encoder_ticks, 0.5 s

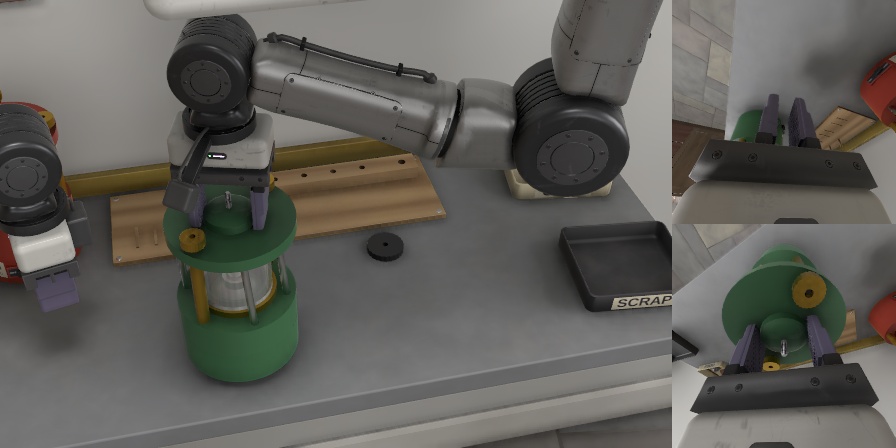R joints 2 0 -73 105 2 -105 90, 155 102 203, 0 0 -100, 28 96 0, 54. L joints 11 61 -84 119 18 -59 0, 150 290 131, 1 0 -100, 98 21 1, 16. Torso joints 645. Base. Camera -558 140 786, 74 -16 -65, -21 -98 0
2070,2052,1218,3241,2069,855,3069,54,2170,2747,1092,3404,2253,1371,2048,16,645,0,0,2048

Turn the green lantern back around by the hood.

2195,2125,1107,3294,2209,869,2742,44,2171,2747,1092,3404,2253,1371,2048,16,645,0,0,2048
